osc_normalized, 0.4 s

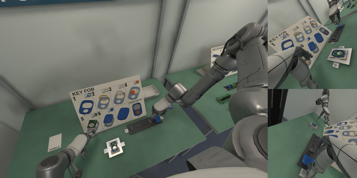R 438 -322 846, 0 0 -100, 0 100 0, 22, tips 15 24 122, 17 78 124, 7 47 80, -11 43 71. L 409 117 864, 17 -12 -98, -80 56 -21, 104, tips 9 10 133, 26 -113 135, 7 -113 135, -10 -43 72. Base. Camera 130 -29 1521, 65 -25 -72, -36 -93 0

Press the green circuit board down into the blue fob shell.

[0.000, 0.000, 0.000, 0.000, 0.000, 0.000, 0.57, 0.000, 0.000, 0.000, 0.000, 0.000, 0.000, 0.000, 0.000, 0.000, 0.000, 0.000, 0.000, -0.057, -0.050, 0.007, -0.037, 0.091, -0.042, -1.00, 0.000, 0.000, 0.000, 0.000, 0.000, 0.000, 0.000, 0.000, 0.000, 0.000, 0.000, 0.000, 0.000, 0.000, 0.000]
